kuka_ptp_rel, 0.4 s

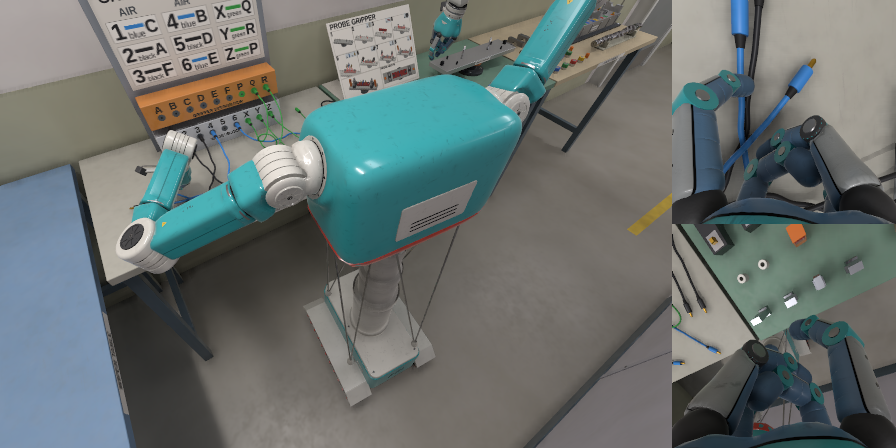R joints -17 134 21 108 -50 65 3, 403 -397 1116, 18 7 -98, -92 -34 -20, 0, tips 0 18 95, 15 0 123, 0 -16 67, -15 0 123. L joints 9 66 -10 115 -140 88 71, 426 516 883, 36 33 -87, 63 60 49, 0, tips 0 -18 95, 39 0 123, 0 16 67, -39 0 123. Torso joints 447. Base. Camera -427 401 1597, 55 -29 -78, -45 -89 1

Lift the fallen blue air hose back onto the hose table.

R: PTP_REL {A1 -0.11, A2 0.08, A3 0.05, A4 -0.06, A5 0.05, A6 -0.04, A7 -0.03}
L: PTP_REL {A1 0.03, A2 -0.49, A3 -0.65, A4 -0.87, A5 -0.68, A6 -0.82, A7 -0.20}
L: SET_index({index_x -2.7, index_y 0.0, index_z 0.0})
L: SET_ring({ring_x 1.8, ring_y 0.0, ring_z 0.4})
